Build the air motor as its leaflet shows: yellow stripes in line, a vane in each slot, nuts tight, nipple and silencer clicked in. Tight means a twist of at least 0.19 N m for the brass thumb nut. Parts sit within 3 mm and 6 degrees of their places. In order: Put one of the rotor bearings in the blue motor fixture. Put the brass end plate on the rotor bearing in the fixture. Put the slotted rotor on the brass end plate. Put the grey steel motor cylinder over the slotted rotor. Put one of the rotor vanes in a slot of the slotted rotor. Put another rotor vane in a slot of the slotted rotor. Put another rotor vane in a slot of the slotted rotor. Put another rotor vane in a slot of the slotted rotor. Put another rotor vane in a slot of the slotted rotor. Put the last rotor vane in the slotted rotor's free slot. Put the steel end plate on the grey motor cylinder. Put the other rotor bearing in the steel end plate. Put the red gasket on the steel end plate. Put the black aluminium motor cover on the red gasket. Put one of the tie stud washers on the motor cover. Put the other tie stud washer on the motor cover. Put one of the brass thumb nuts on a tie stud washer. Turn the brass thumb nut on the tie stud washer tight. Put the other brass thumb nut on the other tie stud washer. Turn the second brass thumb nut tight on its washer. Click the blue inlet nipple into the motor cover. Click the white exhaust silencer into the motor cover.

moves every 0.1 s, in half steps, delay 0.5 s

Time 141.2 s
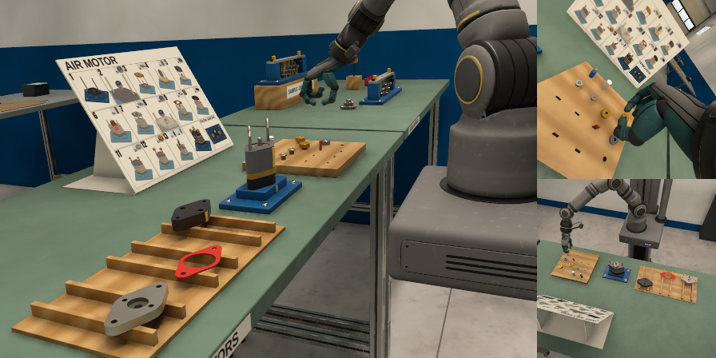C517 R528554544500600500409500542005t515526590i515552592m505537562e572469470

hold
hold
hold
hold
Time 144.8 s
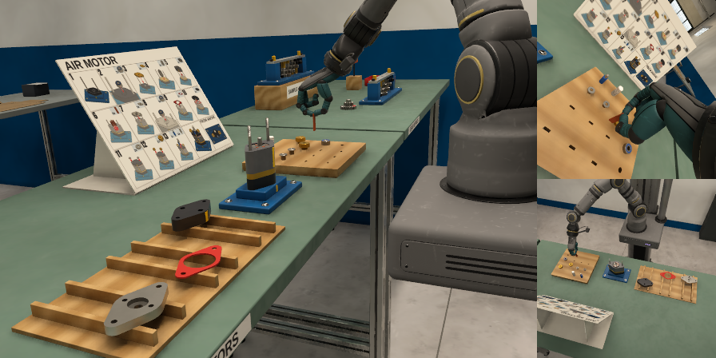C517 R521546532498600501410498543000t515532590i516543592m505537554e572462459

R429462361501506504500
R427480360501506504500
R434504375501506504500
R449532406
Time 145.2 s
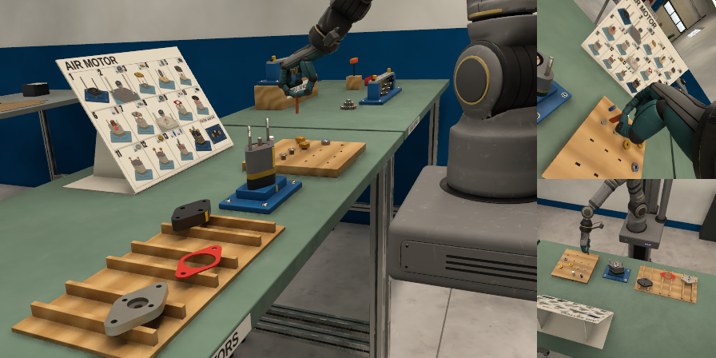C517 R509532508495600503411495546000t515532590i516543592m505538553e575455440

R468550441500502503500
R483556470
R493548488
hold
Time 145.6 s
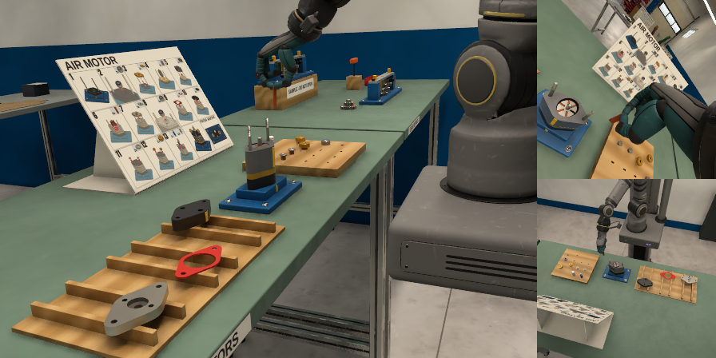C517 R499528489493600504413492549000t515532590i516543592m505538553e579454426

hold
hold
hold
R500500503
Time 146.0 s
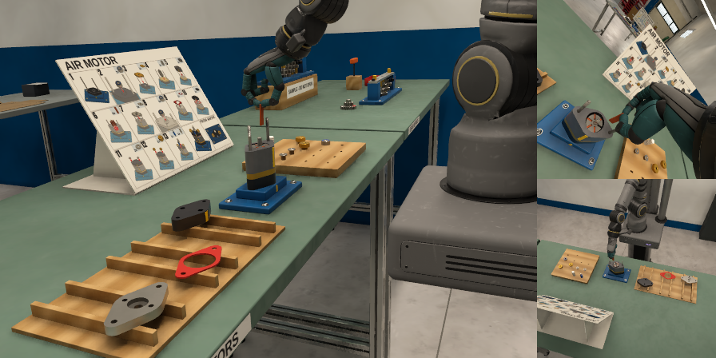C517 R495537481492600504413492549000t515532590i516543592m505538553e578454427

hold
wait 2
R498500501499496498500
R498502501498490494500
R498502501497488492500
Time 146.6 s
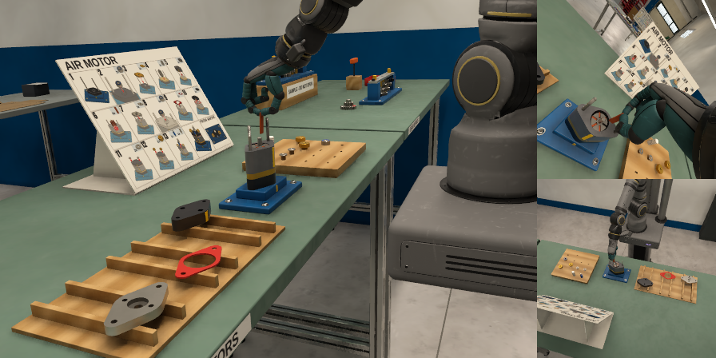C517 R495538481492600504413491549000t515532590i516543592m505538553e577454428

R497504500497488492500
R499510498
R500518497
R502520499
R502520499
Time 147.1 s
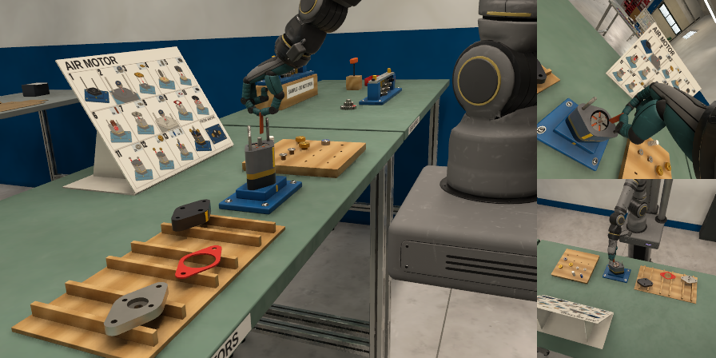C517 R495538481494600503411494546000t515532590i516543592m505538553e577454429

R500514500
R500510503
R498506504
R496506505
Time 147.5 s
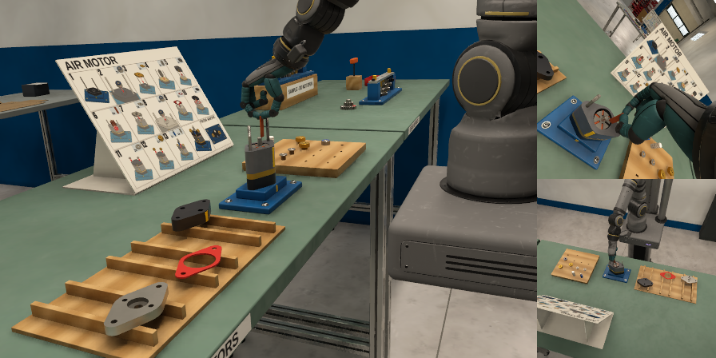C517 R495541480496600502410496543000t515532590i516543592m505538553e576454431

R496506505
R498506504
R500506503
R500506500
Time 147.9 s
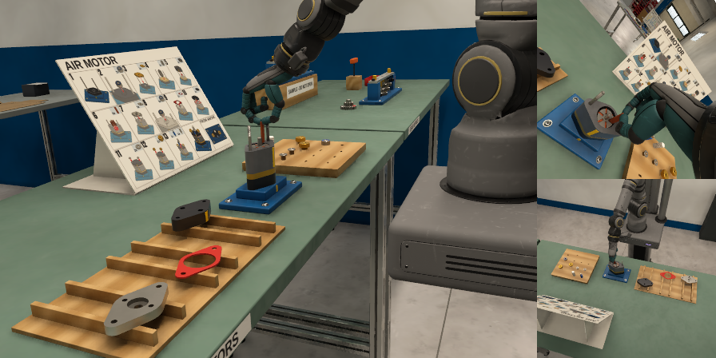C517 R496543480496600502410496543000t515532590i516543592m505538553e575454432

hold
hold
hold
R501510502497498500500t500503499i501496497
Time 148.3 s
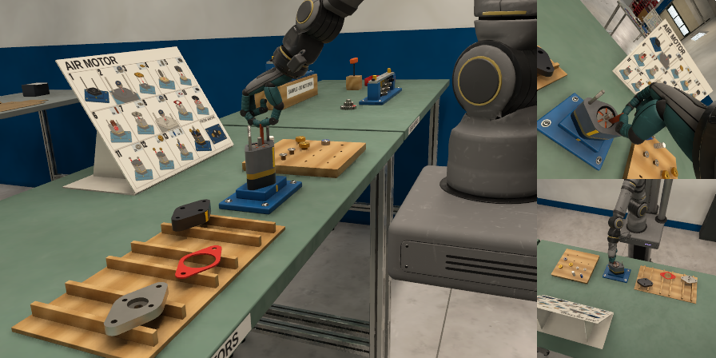C517 R495544481496600502410496543000t515532590i516543592m505538553e574455433

R500518503494498502500i501496498
R500528503491500504500t499502500i500497498m500499501
R500532503489500506500m500499502
R501530504491500504500t500501500m500499503
R500524503492500503500i500498499m500500503
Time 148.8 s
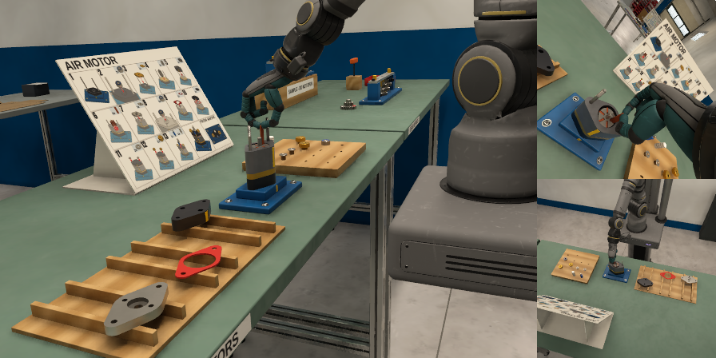C517 R495544481496600502410496543000t515532590i516543592m505538553e574455433

Rm500500503
R500506500i500499499
Rm500500502
hold
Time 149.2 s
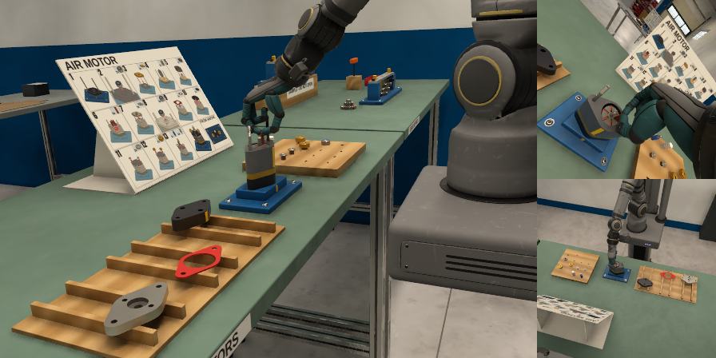C517 R495549481494600497410496543000t514531591i516543592m505537554e572455437

hold
hold
R500498503t500501500i500499500
R500496503t500499500i500501500
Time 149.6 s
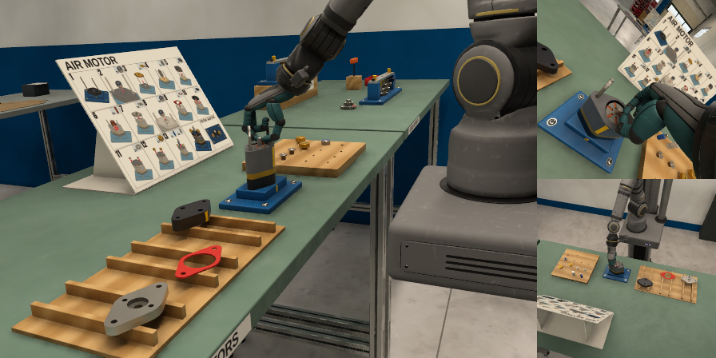C517 R495551481493600494410496543000t514531591i516543592m506537557e571455438

R498490501t500498500
R498464501t500497500i500502500
R500434500t500497500i499503500
R500412500t500495500i499508500m500500501
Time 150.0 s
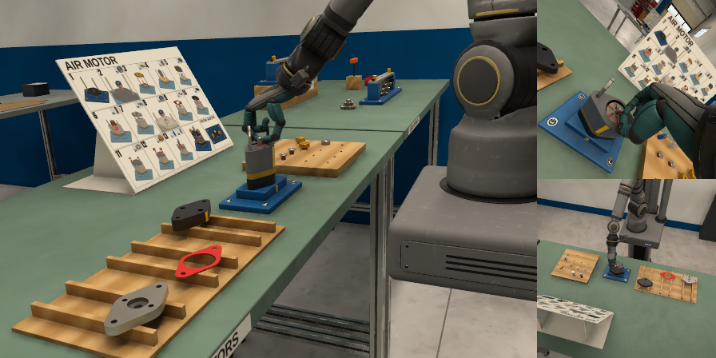C517 R495551481493600494410496543000t514531591i516544592m506537558e571455438

R503410500t500498500m500500502
R501434502
Rm500500502
Rm500500502
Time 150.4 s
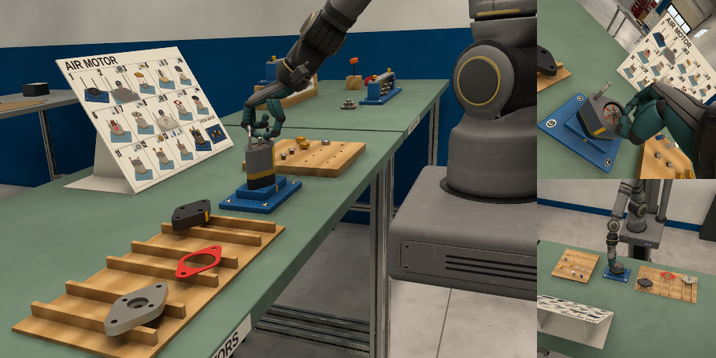C517 R495546481493600494410496543000t514528591i516546592m506537559e573455436

hold
hold
hold
R500474503
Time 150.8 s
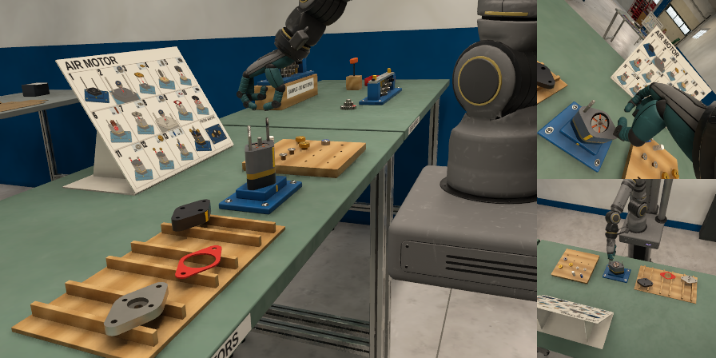C517 R495534481493600494410496543006t514526591i515553592m506537561e577454430

R500448503
R501430502
R500430500
R500448500
hold
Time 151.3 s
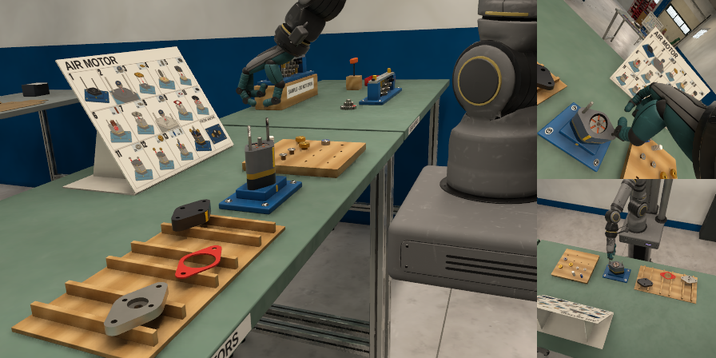C517 R495533481493600494410496543006t514526591i515553592m506537562e577454429

hold
hold
hold
hold
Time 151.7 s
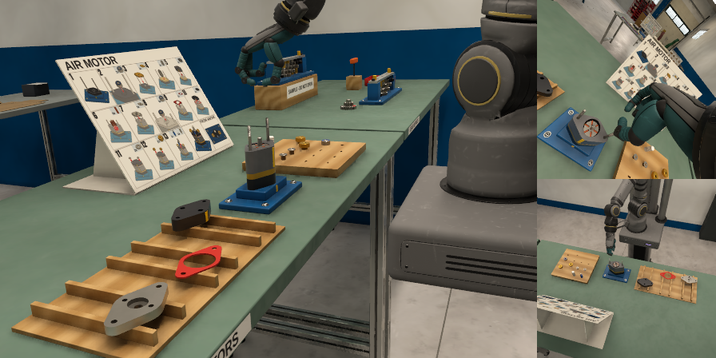C517 R495523481493600494410496543006t514526591i515553592m506537562e580454426

R498500501
R494500495499498498500
R482500483496496498500
R470498467492494496500
R457498450489492496500
R445498434487490492500
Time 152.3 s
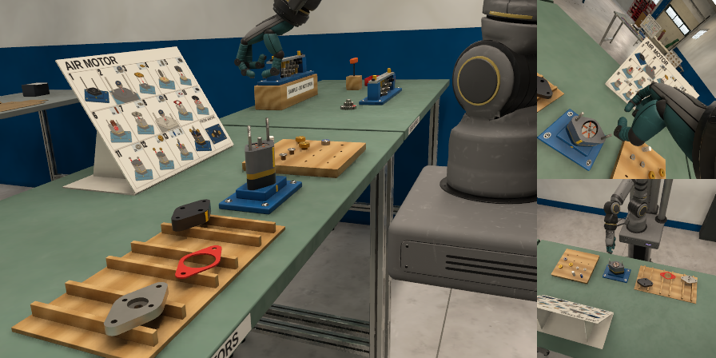C517 R495522481493600494410496543006t514526591i515553592m506537562e580454425

R436498415484488489500
R430500400485488486500
R427500385485490484500
R426502371488490481500
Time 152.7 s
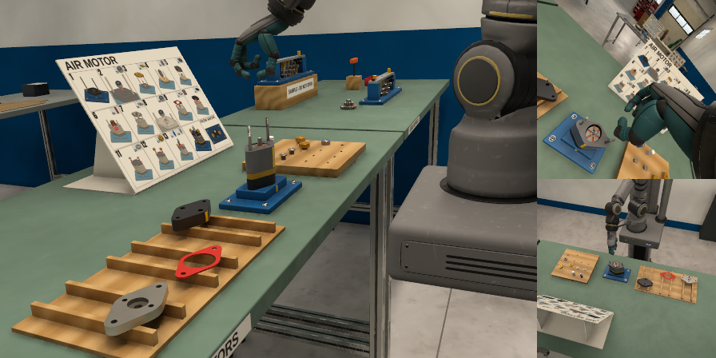C517 R491521475496599490408500540006t514526591i515553592m506537562e579454426

R427504360493492480500e447508520
R430506350498496481500e438512504
R432508336504498482500e430514487
R436510321511500484500e427518472
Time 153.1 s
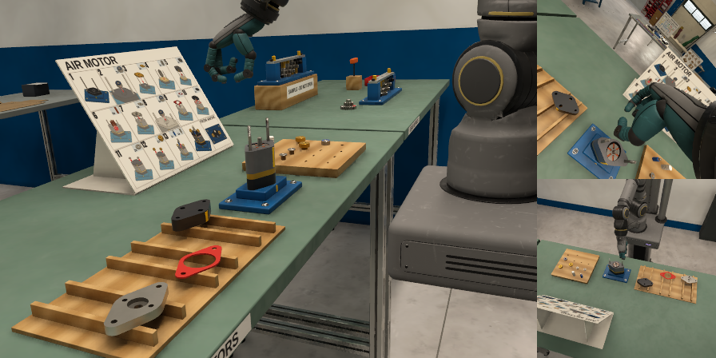C517 R481521461503598483407509534006t514526591i515553592m506537562e574454431

R445510319516504491500e432520459
R457506325516506498500e442522449
R466502328518506504500e450522440
R477500332518506511500e461522434
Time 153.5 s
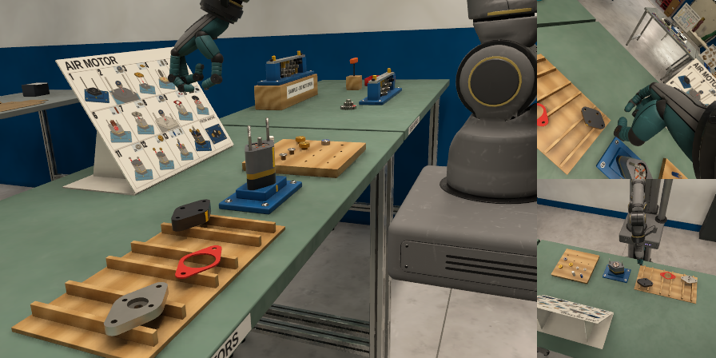C517 R471522438515597480407520531006t514526591i515553592m506537562e566456433

R485496339518506517500e470522433
R493494353514506519500e481522434
R500492370511506522500
R505492389507504520500
